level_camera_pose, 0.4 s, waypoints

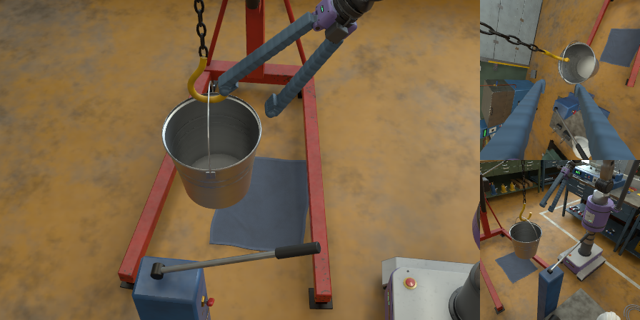R -3 1000 1013, -62 78 2, 78 62 6, 110. Camera 2198, -2 77 63, 100 3 0
R499750503438578502578562506110

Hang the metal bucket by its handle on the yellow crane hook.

R500749502438579502578562507110
